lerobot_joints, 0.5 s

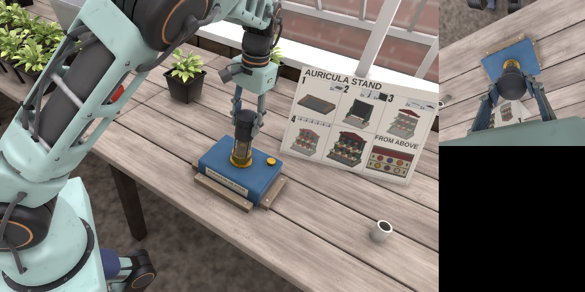R joints 15 37 47 90 -28 66 -163, 530 160 217, 0 1 -100, -36 93 1, 56. Torso joints 264. Base. Camera 176 -346 697, 35 64 -68, 90 -44 5
{"j1.pos": 15.0, "j2.pos": 36.7, "j3.pos": 47.2, "j4.pos": 90.5, "j5.pos": -28.4, "j6.pos": 65.6, "j7.pos": -162.7, "grip.pos": 40, "t1.pos": 264.3, "forward.pos": 0.0, "left.pos": 0.0, "turn_left.pos": 0.0}

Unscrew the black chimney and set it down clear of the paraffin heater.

{"j1.pos": 15.6, "j2.pos": 34.5, "j3.pos": 48.6, "j4.pos": 87.3, "j5.pos": -26.4, "j6.pos": 70.4, "j7.pos": -164.1, "grip.pos": 29, "t1.pos": 264.4, "forward.pos": 0.0, "left.pos": -0.3, "turn_left.pos": 0.0}
